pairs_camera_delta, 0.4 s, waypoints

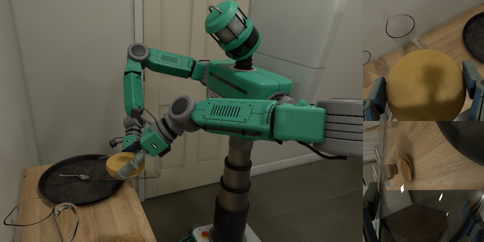R -199 188 1045, -1 84 -54, 25 52 82, 103. L -154 110 721, -78 59 19, -7 -40 92, 97. Camera 701, 4 -92 -39

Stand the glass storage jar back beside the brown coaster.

R: position x=-3 y=+16 z=-28 rotation rx=-1.6 ry=-6.6 rz=+15.8 grip=-10 | L: position x=+1 y=+0 z=+0 rotation rx=+0.1 ry=+0.0 rz=+0.1 grip=-10
